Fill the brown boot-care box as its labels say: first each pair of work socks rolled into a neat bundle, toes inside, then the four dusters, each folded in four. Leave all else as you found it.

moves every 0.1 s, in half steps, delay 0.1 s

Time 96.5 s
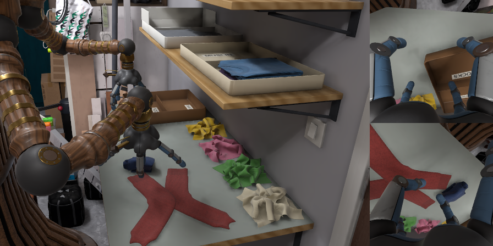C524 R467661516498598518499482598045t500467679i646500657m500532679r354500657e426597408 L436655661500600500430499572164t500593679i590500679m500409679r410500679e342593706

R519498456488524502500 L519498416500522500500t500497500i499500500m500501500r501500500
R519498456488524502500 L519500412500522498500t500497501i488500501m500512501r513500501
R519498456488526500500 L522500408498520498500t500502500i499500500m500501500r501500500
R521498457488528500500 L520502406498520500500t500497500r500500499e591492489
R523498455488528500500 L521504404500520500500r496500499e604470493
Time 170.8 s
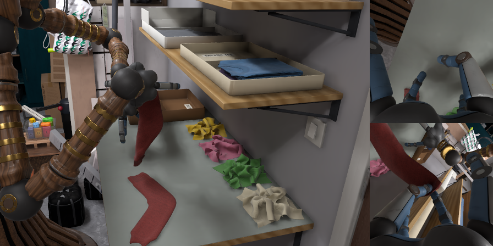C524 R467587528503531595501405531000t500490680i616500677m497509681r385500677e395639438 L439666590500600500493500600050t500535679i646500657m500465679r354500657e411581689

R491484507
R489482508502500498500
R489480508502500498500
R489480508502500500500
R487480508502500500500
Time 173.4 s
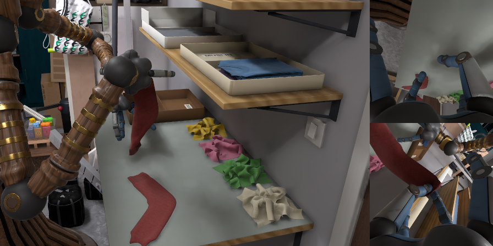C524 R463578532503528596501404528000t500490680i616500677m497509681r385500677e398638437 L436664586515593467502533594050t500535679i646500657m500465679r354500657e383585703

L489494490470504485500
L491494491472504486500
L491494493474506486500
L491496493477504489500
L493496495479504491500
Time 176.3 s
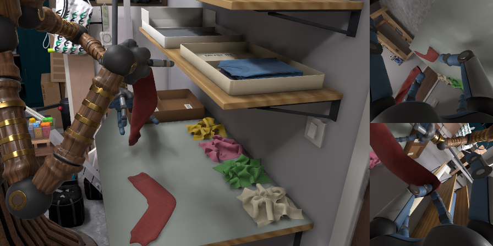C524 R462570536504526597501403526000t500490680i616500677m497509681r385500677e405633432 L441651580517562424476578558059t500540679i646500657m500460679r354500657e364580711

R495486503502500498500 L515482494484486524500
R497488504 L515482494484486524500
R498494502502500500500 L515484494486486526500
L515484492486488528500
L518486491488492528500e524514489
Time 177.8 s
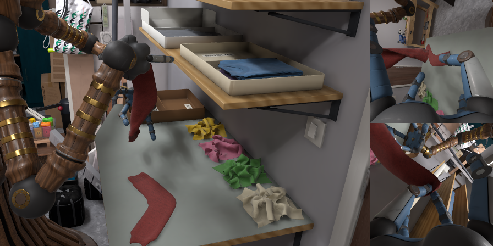C524 R462567537503524597501403524000t500490680i616500677m497509681r385500677e407632432 L455639573494538408410538522059t500540679i646500657m500460679r354500657e380590702

L510494485490498525500
L510496485492498523500
L508496485492496523500
L510496485493496521500e518512485
L508498487493498521500e520508485
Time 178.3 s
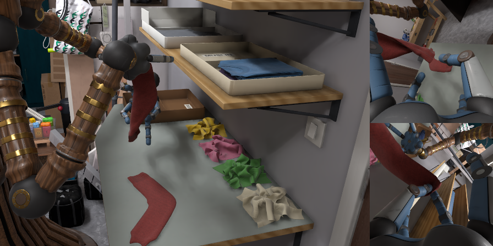C524 R462567537503524597501403524000t500490680i616500677m497509681r385500677e407632432 L458637568489528405403517516059t500540679i646500657m500460679r354500657e385594698

L508498487493498521500e518512485
L508498487493496519500e512514486
L503498490
R496498499
L498500502500500500500
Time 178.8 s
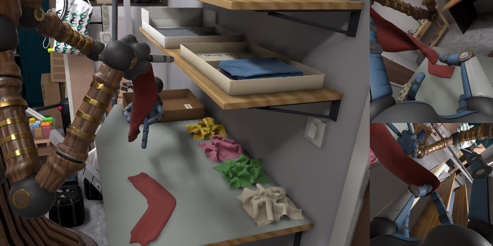C524 R462567537503524597501403524000t500490680i616500677m497509681r385500677e406632432 L460637565487520403401500514059t500540679i646500657m500460679r354500657e389596694

hold
L498500498t500498500m500502500
L496500487t500495500m500505500
L495502477
L494504471t500495500m500505500
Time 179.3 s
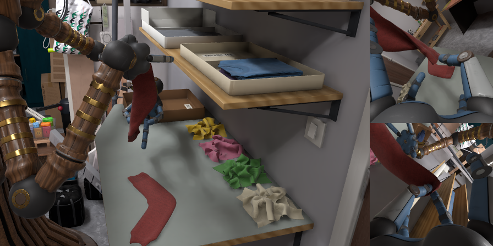C524 R462567537503524597501403524000t500490680i616500677m497509681r385500677e406632432 L460637564487520403401500514056t500538679i646500657m500462679r354500657e389597694

L493504467t500499500m500501500
L493504463t500493497i497500502m500511496r502500502e518508487
L494504461t500498500i500500499m500502500r499500500e520506485
L495504463t500494498i498500501m500509497r502500502e518508485
L493504467t500487494i496500504m500518491r506500505e517508484
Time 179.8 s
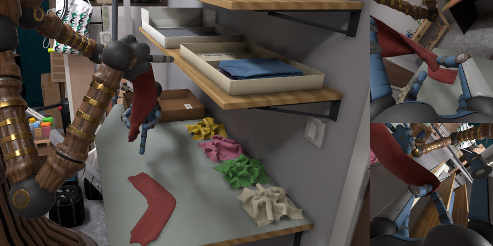C524 R462567537503524597501403524000t500490680i616500677m497509681r385500677e406632432 L459638554487520403401500514040t500530677i644500659m500471677r355500658e393599691

L492504471t500499500i501500500m500501500r501500500e514508486
L494502475t500505503i502500499m500493504r498500498e512506488
L496502485i503500497e507504493
Lt500505502e503502496
Lm500497501
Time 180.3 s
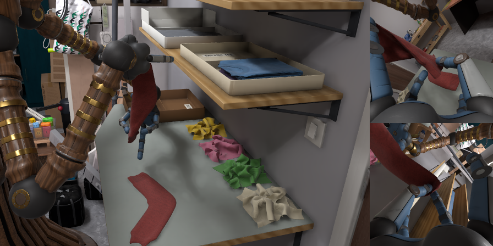C524 R462567537503524597501403524000t500490680i616500677m497509681r385500677e406632432 L458640547487520403401500514039t500530678i645500658m500471678r355500658e396601687

hold
hold
L498498500
hold
hold
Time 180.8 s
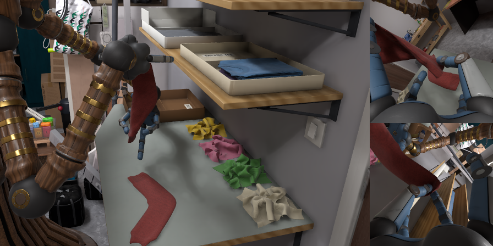C524 R462567537503524597501403524000t500490680i616500677m497509681r385500677e406632432 L458640547487520403401500514044t500532679i646500657m500468679r355500658e396601687

hold
hold
hold
hold
hold
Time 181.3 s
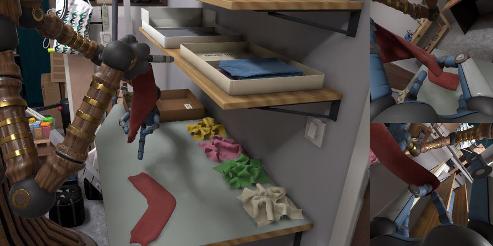C524 R462567537503524597501403524000t500490680i616500677m497509681r385500677e406632432 L458640547487520403401500514044t500532679i646500657m500468679r355500658e396601687

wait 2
Lm500501500
L494498501t500495500m500506500
L492498501
Lm500506499
Lt500495500m500506499
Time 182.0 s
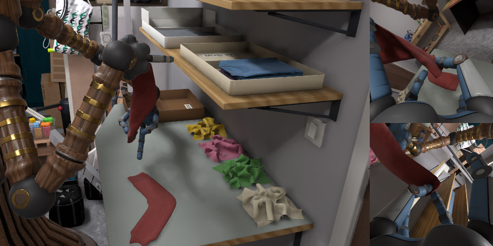C524 R462567537503524597501403524000t500490680i616500677m497509681r385500677e406632432 L458639547487520403401500514035t500528679i646500657m500473679r355500658e396601688

Lm500506500
Lt500495500
Lt500495500m500505500
Lt500495500m500506500
Lt500495500m500506500
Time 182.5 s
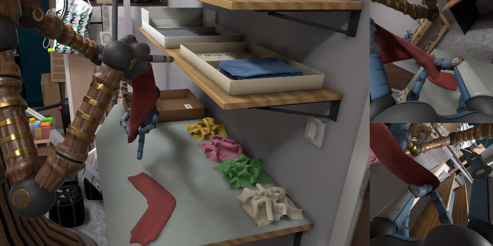C524 R462567537503524597501403524000t500490680i616500677m497509681r385500677e406632432 L458640547487520403401500514021t500521679i646500657m500480679r355500658e396601688

Lt500495500m500506500
Lt500495500m500506499
Lt500495500m500506499
Lt500495500m500506500
Lt500495500m500505500
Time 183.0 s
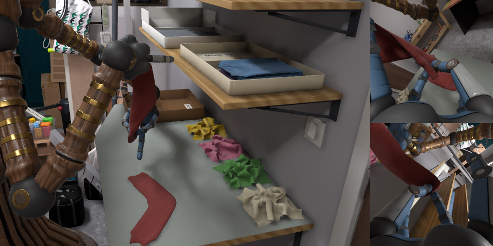C524 R462567537503524597501403524000t500490680i616500677m497509681r385500677e406632432 L458640547487520403401500514005t500513679i646500657m500488679r355500658e396601688

Lt500495500m500505500
Lt500495500m500507501
Lt500493499m500508500
Lt500492500
Lt500487496i499500501m500515493r501500501
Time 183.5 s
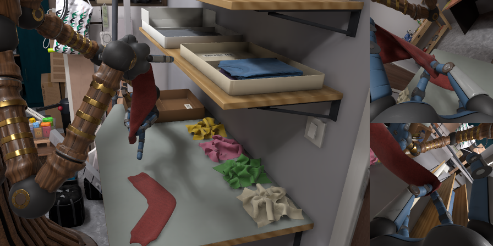C524 R462567537503524597501403524000t500490680i616500677m497509681r385500677e406632432 L458640547487520403401500514000t500510681i646500657m500491683r355500658e396601688

Lt500478486i496500504m500534480r504500504
Lt500469476i493500506m500551464r507500506
Lt500467473i492500506m500554459r508500506
Lt500465474i492500506r508500506
Li492500506r508500506
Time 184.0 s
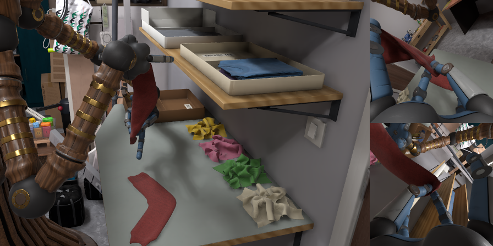C524 R462567537503524597501403524000t500490680i616500677m497509681r385500677e406632432 L458640547487520403401500514000t500510682i638500663m500492683r362500664e396601688

Li492500505r508500505
Li492500505r508500505
Li492500505r508500505
Li492500505r508500505
Li492500505r509500505
